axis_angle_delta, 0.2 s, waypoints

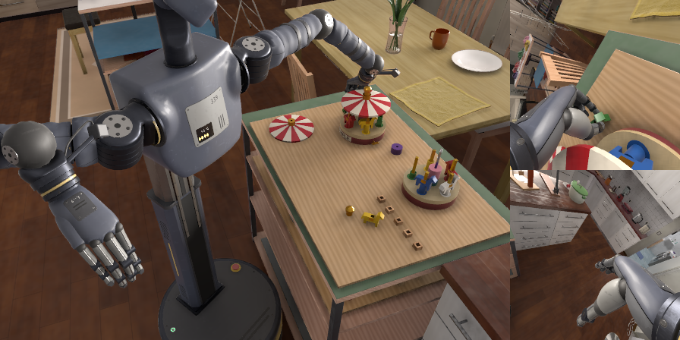R 304 -408 1329, 0 0 -100, 100 0 0, 96, tips 15 -12 123, 21 106 124, 4 106 125, -13 107 122, -28 104 102. L 121 795 924, -3 -27 -96, 69 -70 18, 7, tips 15 -29 125, 16 -60 126, 6 -43 74, -10 -40 66, -22 -39 60. Base. Camera 796 -569 1903, -51 54 -67, 76 65 -5

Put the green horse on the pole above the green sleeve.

right position: 0.0 0.0 0.0
left position: 0.0 0.0 0.0; gripper: 0.0; thumb: 0.0 -0.7 -0.2; index: 0.1 0.7 -0.2; middle: 0.0 0.0 -0.1; ring: 0.0 0.0 0.0; little: 0.1 0.0 -0.1
base: 0.0 0.0 0.0
